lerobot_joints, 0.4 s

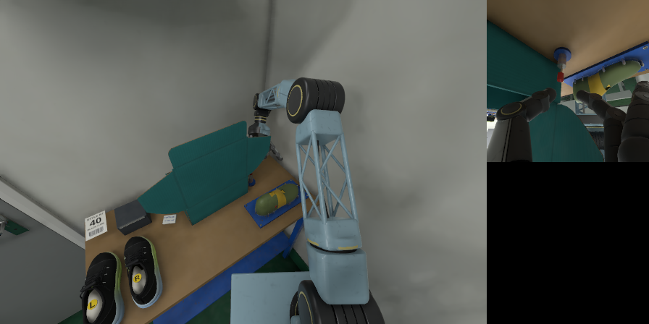R joints 1 51 12 72 4 95 111, 710 118 159, -62 12 -77, -20 -98 1, 36, tips 0 -34 175, 30 120 161, 0 26 177, -30 123 159. Torso joints 517. Base. Camera 23 202 811, 71 -2 -71, -2 -100 0
{"j1.pos": 0.7, "j2.pos": 51.0, "j3.pos": 11.6, "j4.pos": 71.7, "j5.pos": 4.0, "j6.pos": 95.2, "j7.pos": 110.5, "grip.pos": 24, "thumb_x.pos": 0.0, "thumb_y.pos": -33.7, "thumb_z.pos": 175.2, "index_x.pos": 30.3, "index_y.pos": 120.5, "index_z.pos": 160.8, "middle_x.pos": 0.0, "middle_y.pos": 26.0, "middle_z.pos": 176.8, "ring_x.pos": -30.3, "ring_y.pos": 123.0, "ring_z.pos": 158.5, "t1.pos": 517.5, "forward.pos": 0.0, "left.pos": 0.0, "turn_left.pos": 0.0}

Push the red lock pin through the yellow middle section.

{"j1.pos": -0.4, "j2.pos": 54.7, "j3.pos": 12.1, "j4.pos": 71.3, "j5.pos": 6.0, "j6.pos": 97.7, "j7.pos": 111.6, "grip.pos": 26, "thumb_x.pos": 0.0, "thumb_y.pos": -33.6, "thumb_z.pos": 175.6, "index_x.pos": 30.3, "index_y.pos": 124.5, "index_z.pos": 156.8, "middle_x.pos": 0.0, "middle_y.pos": 30.2, "middle_z.pos": 177.5, "ring_x.pos": -30.3, "ring_y.pos": 124.4, "ring_z.pos": 157.2, "t1.pos": 517.6, "forward.pos": 0.1, "left.pos": 0.0, "turn_left.pos": 0.0}
